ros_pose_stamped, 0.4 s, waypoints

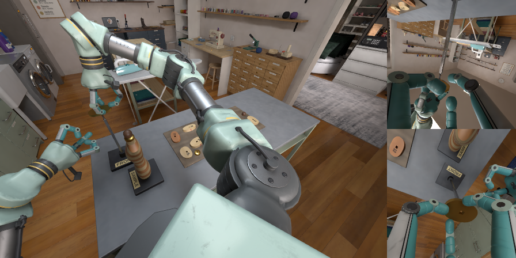R 587 -291 292, 6 11 -99, 48 87 12, 37, tips 0 -14 129, 30 14 138, -29 13 135. L 595 -193 226, 36 -92 -14, 64 36 -68, 10, tips 0 0 146, 17 -9 108, -16 -10 108. Base. Head -59 42. Camera 71 -74 597, 38 -63 -67, -85 -52 0
right_pose: {position: {x: 0.5867, y: -0.2908, z: 0.2921}, orientation: {x: 0.249, y: 0.967, z: 0.058, w: 0.014}}
right_gripper: {position: 0.0368}
right_thumb: {thumb_x: 0.0000, thumb_y: -0.0145, thumb_z: 0.1290}
right_index: {index_x: 0.0303, index_y: 0.0137, index_z: 0.1376}
right_middle: {middle_x: -0.0289, middle_y: 0.0126, middle_z: 0.1354}
left_pose: {position: {x: 0.5955, y: -0.1926, z: 0.2261}, orientation: {x: 0.163, y: 0.737, z: -0.543, w: 0.368}}
left_gripper: {position: 0.0095}
left_thumb: {thumb_x: 0.0000, thumb_y: 0.0003, thumb_z: 0.1464}
left_index: {index_x: 0.0166, index_y: -0.0095, index_z: 0.1085}
left_middle: {middle_x: -0.0162, middle_y: -0.0095, middle_z: 0.1079}
base: {forward: 0.0000, left: 0.0000, turn_left: 0.000}
head: {pan: -1.026, tilt: 0.735}

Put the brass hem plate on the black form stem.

right_pose: {position: {x: 0.5867, y: -0.2907, z: 0.2928}, orientation: {x: 0.249, y: 0.967, z: 0.059, w: 0.014}}
right_gripper: {position: 0.0220}
right_thumb: {thumb_x: 0.0000, thumb_y: -0.0146, thumb_z: 0.1292}
right_index: {index_x: 0.0196, index_y: 0.0118, index_z: 0.1340}
right_middle: {middle_x: -0.0183, middle_y: 0.0111, middle_z: 0.1313}
left_pose: {position: {x: 0.6110, y: -0.2338, z: 0.2222}, orientation: {x: 0.165, y: 0.738, z: -0.540, w: 0.370}}
left_gripper: {position: 0.0096}
left_index: {index_x: 0.0165, index_y: -0.0098, index_z: 0.1082}
left_middle: {middle_x: -0.0162, middle_y: -0.0095, middle_z: 0.1083}
base: {forward: 0.0001, left: 0.0001, turn_left: 0.000}
